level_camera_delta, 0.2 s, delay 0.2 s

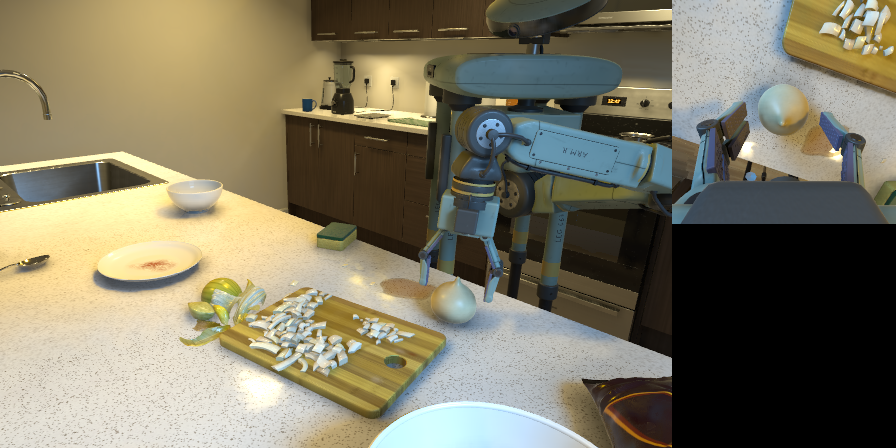R 196 349 713, -8 100 -2, -94 -7 32, 91. Camera 411, 0 33 94, 100 -1 0

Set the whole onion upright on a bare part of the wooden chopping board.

R499526499500500501497
